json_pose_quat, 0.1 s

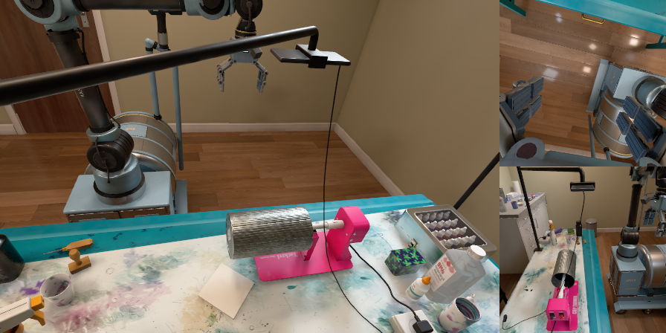R 336 469 344, 0 0 -100, 0 -100 0, 120. Camera 1175 284 679, -76 23 -61, 21 97 11
{"arm": {"position": [0.336, 0.469, 0.344], "rotation": [0.002, -1.000, 0.000, 0.001], "gripper": 0.120}}

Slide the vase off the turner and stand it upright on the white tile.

{"arm": {"position": [0.345, 0.469, 0.342], "rotation": [-0.003, -1.000, -0.013, -0.006]}}
